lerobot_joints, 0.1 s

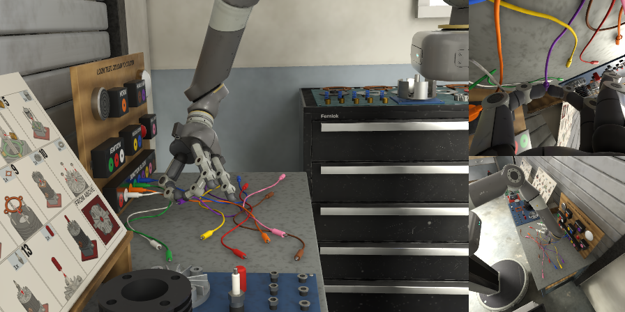R joints -22 76 -37 90 -57 -93 -10, 621 139 62, 1 71 -71, -88 34 33, 2, tips 0 -15 159, 30 109 170, 0 11 162, -30 108 170. Torso joints 903. Base. Camera 274 1131 411, 22 -94 -24, -97 -22 -3
{"j1.pos": -21.7, "j2.pos": 75.6, "j3.pos": -36.6, "j4.pos": 90.4, "j5.pos": -57.0, "j6.pos": -92.6, "j7.pos": -9.9, "grip.pos": 2, "thumb_x.pos": 0.0, "thumb_y.pos": -14.7, "thumb_z.pos": 159.0, "index_x.pos": 30.3, "index_y.pos": 108.5, "index_z.pos": 170.0, "middle_x.pos": 0.0, "middle_y.pos": 10.9, "middle_z.pos": 161.6, "ring_x.pos": -30.3, "ring_y.pos": 107.8, "ring_z.pos": 170.4, "t1.pos": 902.9, "forward.pos": 0.0, "left.pos": 0.0, "turn_left.pos": 0.0}

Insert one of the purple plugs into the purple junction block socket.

{"j1.pos": -19.1, "j2.pos": 73.4, "j3.pos": -36.0, "j4.pos": 97.2, "j5.pos": -50.2, "j6.pos": -87.6, "j7.pos": -9.9, "grip.pos": 0, "thumb_x.pos": 0.0, "thumb_y.pos": 9.3, "thumb_z.pos": 140.6, "index_x.pos": 30.3, "index_y.pos": 108.7, "index_z.pos": 169.9, "middle_x.pos": 0.0, "middle_y.pos": -25.8, "middle_z.pos": 130.2, "ring_x.pos": -30.3, "ring_y.pos": 108.9, "ring_z.pos": 169.1, "t1.pos": 902.6, "forward.pos": 0.2, "left.pos": 0.0, "turn_left.pos": 0.0}
